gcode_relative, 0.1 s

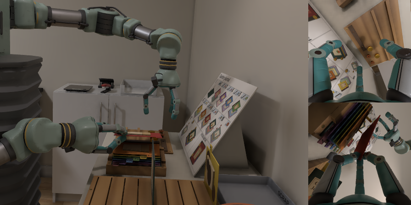R 439 -18 911, 85 51 -11, 2 18 98, 0, tips 0 -8 146, 5 4 145, -5 4 145. L 591 218 929, 0 0 -100, -100 8 0, 100, tips 0 62 147, 49 -28 147, -49 -28 147. Base. Camera 414 -905 1168, 12 98 -18, 99 -11 6

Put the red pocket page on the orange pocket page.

T1 G91 G1 X-0.2 Y0.1 Z-2.4 A-0.3 B0.1 C0.0 S24.8
T2 G91 G1 X0.2 Y-0.3 Z-3.5 A0.0 B0.0 C0.0 S81.9
T2 M100 (thumb) 0.0 -2.3 0.0
T2 M100 (index) -3.0 1.8 -1.0
T2 M100 (middle) 3.0 1.9 -1.0
